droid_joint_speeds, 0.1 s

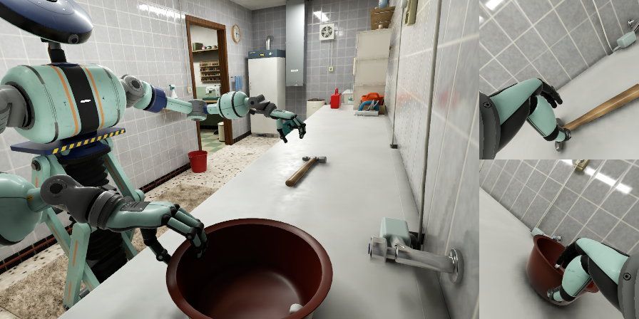R joints 45 58 -53 110 29 -38 42, 630 -266 1008, 45 15 -88, 83 29 48, 54, tips 15 12 124, 21 81 125, 4 81 125, -12 81 121. L joints 28 65 -18 89 63 -43 7, 631 482 1043, 34 -1 -94, -94 3 -34, 54, tips 15 -12 125, 24 -82 126, 6 -81 125, -10 -40 66. Torso joints 463. Camera 904 -585 1305, -42 86 -30, 90 42 -5

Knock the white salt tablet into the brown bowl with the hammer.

[0.26, 0.21, 0.04, 0.29, 0.35, -0.25, -0.04, 0.44, 0.000, 0.000, 0.000, 0.000, 0.000, 0.000, 0.000, 0.000, 0.000, 0.000, 0.000, 0.000, 0.01, -0.01, -0.01, -0.01, 0.00, 0.00, -0.01, 0.43, 0.000, 0.000, 0.000, 0.000, 0.000, 0.000, 0.000, 0.000, 0.000, 0.000, 0.000, 0.000, 0.000]
